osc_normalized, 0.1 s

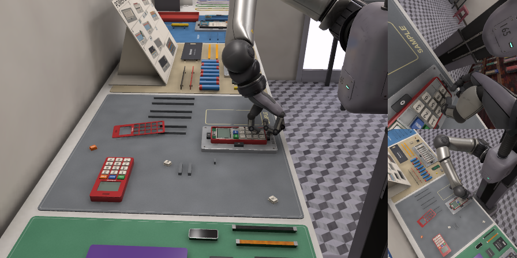R 298 21 28, 16 13 -98, -99 4 -16, 7, tips 15 25 90, 15 54 92, 5 36 62, -8 34 55. Base. Camera 417 764 473, 5 -86 -50, -100 -6 -1

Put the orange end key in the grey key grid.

[0.000, 0.000, 0.068, 0.000, 0.000, 0.000, 0.83, 0.000, 0.000, 0.000, 0.000, 0.000, 0.000, 0.000, 0.000, 0.000, 0.000, 0.000, 0.000, 0.000, 0.000, 0.000]
